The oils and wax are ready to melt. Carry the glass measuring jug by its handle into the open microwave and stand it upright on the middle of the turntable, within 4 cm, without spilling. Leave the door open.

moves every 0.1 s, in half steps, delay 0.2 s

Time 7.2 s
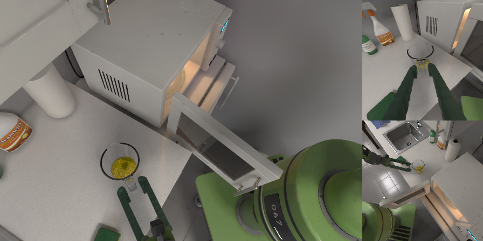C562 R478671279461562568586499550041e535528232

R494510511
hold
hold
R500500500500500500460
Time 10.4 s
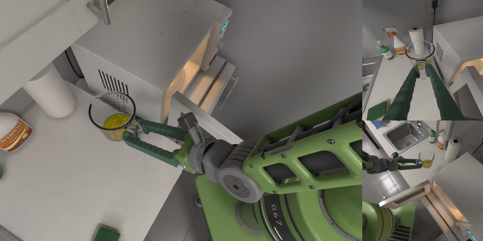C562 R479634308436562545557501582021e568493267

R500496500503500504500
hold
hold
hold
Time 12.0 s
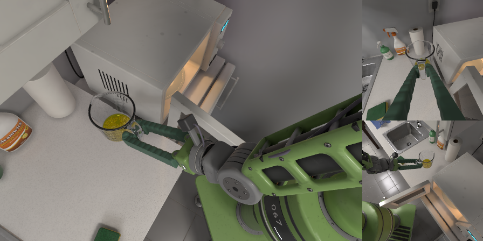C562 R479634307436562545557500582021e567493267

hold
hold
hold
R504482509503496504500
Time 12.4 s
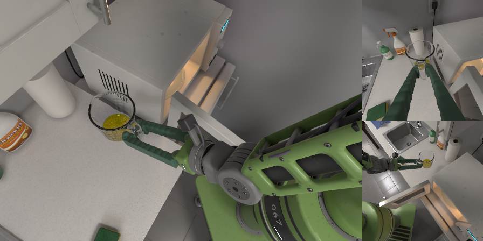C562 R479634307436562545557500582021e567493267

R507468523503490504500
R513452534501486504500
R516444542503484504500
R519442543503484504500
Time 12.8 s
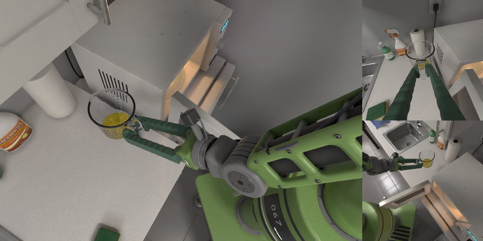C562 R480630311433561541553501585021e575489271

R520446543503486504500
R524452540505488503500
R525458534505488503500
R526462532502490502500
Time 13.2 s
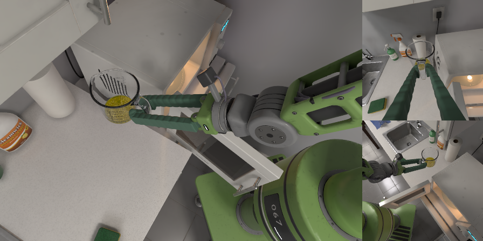C562 R484618320427561532541501591021e591484275

R531466533502492502500
R533468532503494504500
R536472530503494504500
R543472532502494502500
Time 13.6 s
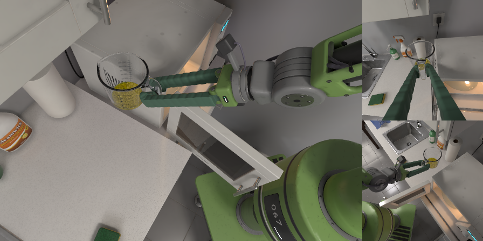C562 R490612327425561527534501594021e598482275

R550474535502494502500
R561476541502494502500
R574482545502494502500
R586488547502496502500
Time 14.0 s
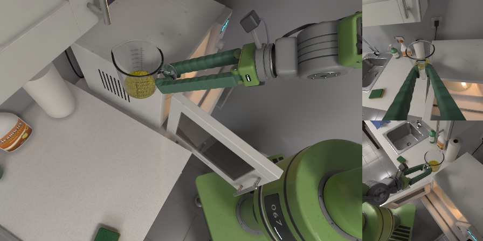C562 R501606335423560522528501596021e608481274

R595496549502496502500
R599508546502496502500
R598524542502496500500
R593542537502498500500
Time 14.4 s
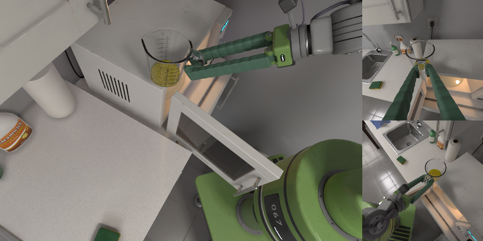C562 R520605345422560517522501598021e612481277

R586556532502498500500
R572574527502496500500
R559588519502496500500
R544598516502496500500
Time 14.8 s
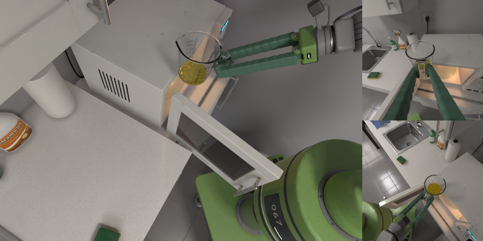C562 R540615353421560515519501598021e614485294

R531604514
R516606517500498500500
R500604520
R477596531500502500500
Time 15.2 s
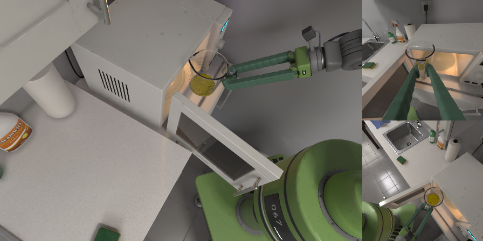C562 R549638357421560512516500599021e615498321

R459586541502504500500
R442568550502506500500
R432548558500510502500
R428530559500510502500
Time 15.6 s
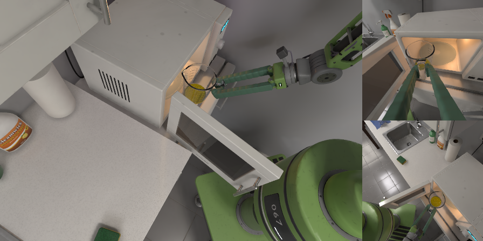C562 R542659364422561513517500599021e607515339

R428520559500510502500
R430512558501510504500
R429508556501510504500
R429506554503510504500
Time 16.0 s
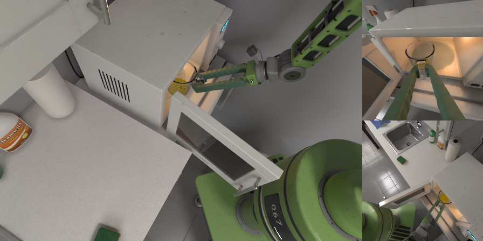C562 R526666377423561519524501597021e594522342

R429506554503510504500
R431510552501510504500
R436512549501510504500
R450514536501508504500
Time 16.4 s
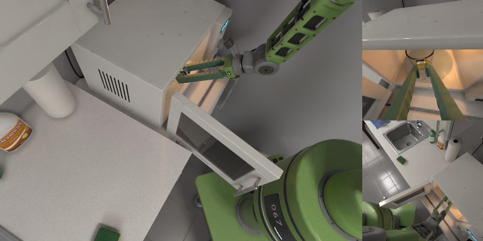C562 R511670389425561525532500595021e583528343

R466512525503506504500
R484508513
R496506503
R500504500
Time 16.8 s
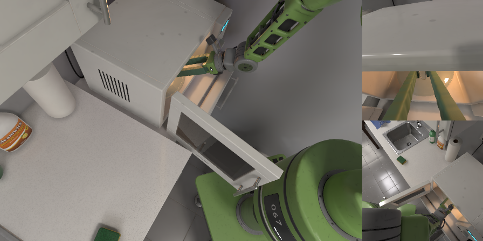C562 R501674396426561529537500593021e577533343

R500504502500500502500
hold
R502500500
hold
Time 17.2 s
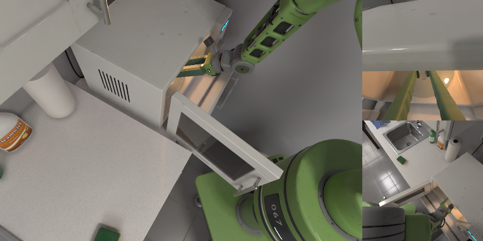C562 R501676396426561529536500593021e577534344

hold
hold
hold
hold
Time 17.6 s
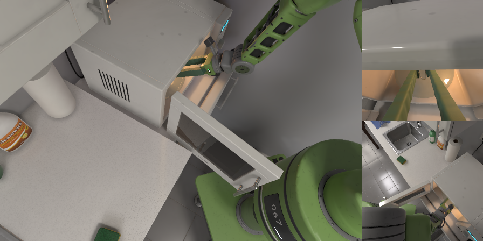C562 R501676397426560529536500593021e577535344

hold
R500498500500500502500
hold
hold
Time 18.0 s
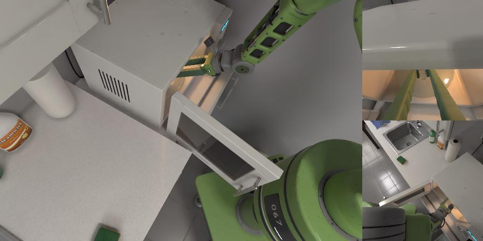C562 R501676396426560529536500593021e577535344

hold
R500500500500500500521
hold
hold
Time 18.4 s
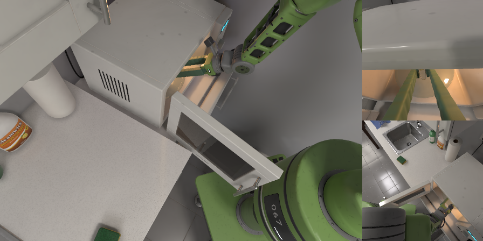C562 R501676396426560529536500593021e577535344

hold
hold
hold
hold
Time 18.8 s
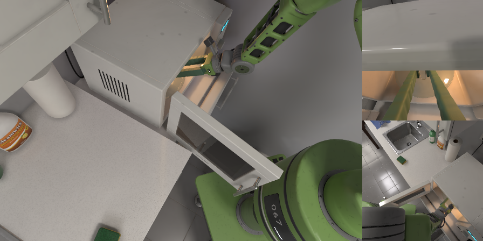C562 R501676397426560529536500593028e577535344

hold
R504498497
R513490493498500498500
R525480491
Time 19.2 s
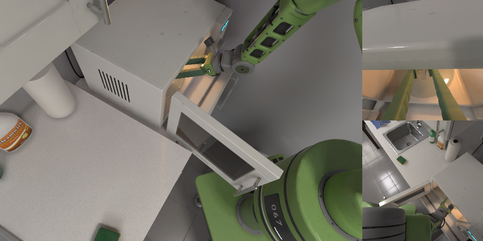C562 R501676396426560529536500593042e577535344

R538468485
R549462478500500500500
R557454477
R563448476500500500508
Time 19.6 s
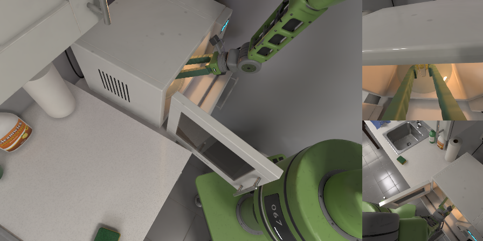C562 R506672394426561529537501593042e581530343

R565446475
R563450476
R555456477
R545464481
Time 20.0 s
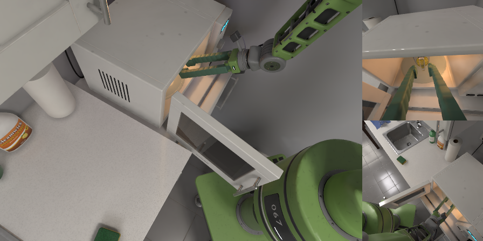C562 R522659388426561530537500593045e593515337

R534472485
R523482492
hold
R502500500
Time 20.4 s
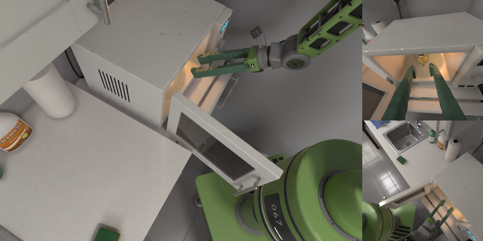C562 R531652385426561529537500593050e600509332

hold
hold
hold
hold
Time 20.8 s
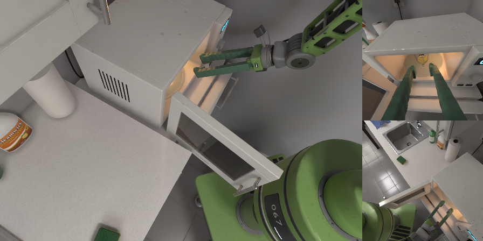C562 R532651385426561529537500593050e600509332

hold
hold
hold
hold
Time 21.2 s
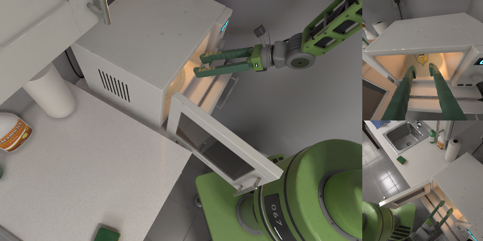C562 R532651385426561529537500593050e600509332

hold
hold
hold
hold
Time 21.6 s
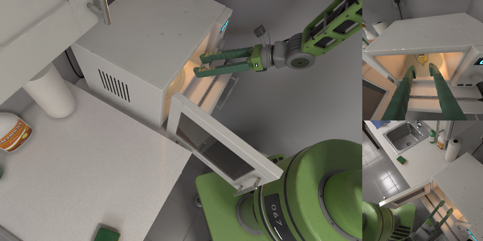C562 R532651385426561529537500593050e600509332

hold
hold
hold
hold
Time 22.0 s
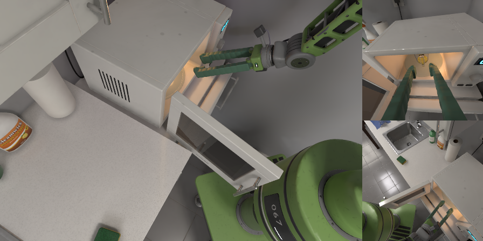C562 R532651385426561529537500593050e600509332

done
